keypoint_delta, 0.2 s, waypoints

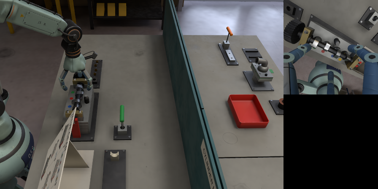R -255 784 907, 0 100 -2, 3 -2 -100, 100, tips 0 -62 147, 48 28 147, -49 28 147. Base. Camera 977, 2 68 73, 100 -3 0

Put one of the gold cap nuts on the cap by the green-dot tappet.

R503501554501499483499501520t500508500i490494498m510494499 B500500500
